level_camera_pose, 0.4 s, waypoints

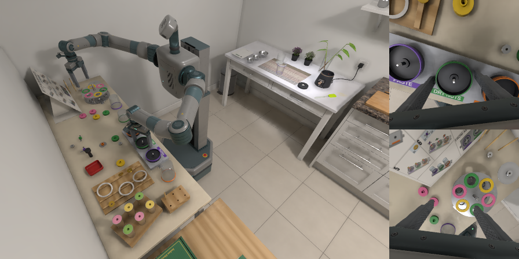R -823 840 1286, 0 100 0, 21 0 98, 108. L -333 1013 845, 0 100 0, -91 0 41, 108. Base. Camera 1048, 0 72 69, 100 0 0
R294710572500600500521500598108 L417753461500600500409500541108 B500500500

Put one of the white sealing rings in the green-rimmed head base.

L416741458500600500407500537108
